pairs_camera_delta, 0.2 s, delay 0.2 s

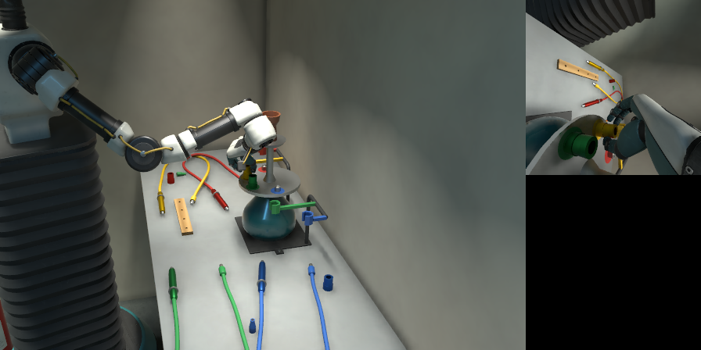R -51 -21 1622, 27 54 80, -87 -23 45, 27, tips 14 25 124, 24 67 125, 6 68 125, -10 40 66, -22 39 59. Base. Camera 922, 1 -90 -44

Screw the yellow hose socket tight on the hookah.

position x=+0 y=+0 z=+0 rotation rx=-0.1 ry=+1.4 rz=+0.8 grip=-8 thumb thumb_x=+1 thumb_y=+4 thumb_z=+0 index index_x=+0 index_y=-5 index_z=+0 middle middle_x=+0 middle_y=-5 middle_z=+0 ring ring_x=+0 ring_y=+0 ring_z=+0 little little_x=+0 little_y=+0 little_z=-1 | base forward=+0 left=+0 turn_left=+0.0
